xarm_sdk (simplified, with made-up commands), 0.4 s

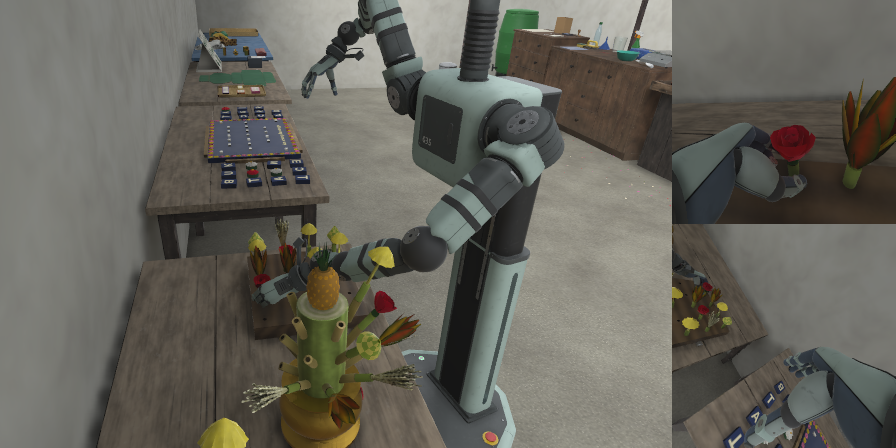R 182 -547 1158, 0 0 -100, 100 0 0, 81, tips 13 -10 103, 18 89 104, 3 90 105, -11 90 102. L 532 -119 765, 20 -65 -73, -96 -29 -1, 16, tips 13 -19 105, 13 -60 106, 6 -36 62, -8 -34 55. Base. Camera 803 849 1513, -39 -79 -47, -90 43 3
right.set_servo_cartesian([181.7, -546.8, 1158.4, -179.9, -0.1, 90.0])
right.set_gripper_position(850)
right.move_thumb(12.5, -10.3, 103.3)
right.move_index(17.8, 89.0, 104.3)
right.move_middle(3.3, 89.6, 105.3)
right.move_ring(-10.6, 89.9, 102.2)
left.set_servo_cartesian([531.7, -118.7, 765.1, -179.4, -43.1, -73.8])
left.set_gripper_position(171)
left.move_thumb(12.7, -19.1, 104.6)
left.move_index(12.9, -59.7, 105.8)
left.move_middle(5.7, -36.1, 62.0)
left.move_ring(-8.2, -33.7, 55.3)
base.move(0.0, 0.0, 0.0)

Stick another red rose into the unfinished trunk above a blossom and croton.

right.set_servo_cartesian([182.0, -546.8, 1158.2, -179.9, -0.1, 90.0])
left.set_servo_cartesian([531.4, -119.4, 765.0, -179.5, -43.1, -73.7])
left.set_gripper_position(98)
left.move_thumb(13.2, -25.2, 103.1)
left.move_index(13.4, -52.5, 104.3)
left.move_middle(5.6, -36.3, 61.3)
left.move_ring(-8.2, -33.8, 55.1)
